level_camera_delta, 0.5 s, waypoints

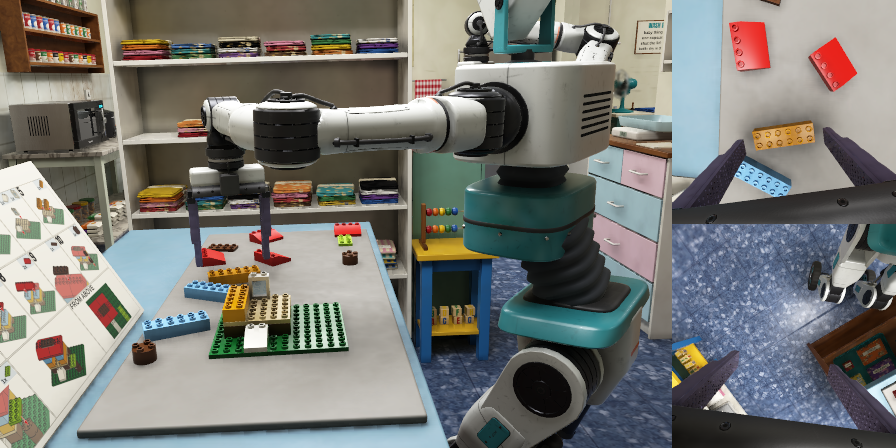R 368 141 1573, 0 100 0, -62 0 -78, 128. L -202 319 1034, 0 100 0, 96 0 28, 112. Base. Camera 1222, -1 25 97, 100 3 0

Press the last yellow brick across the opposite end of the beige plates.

L499526499 B500500500
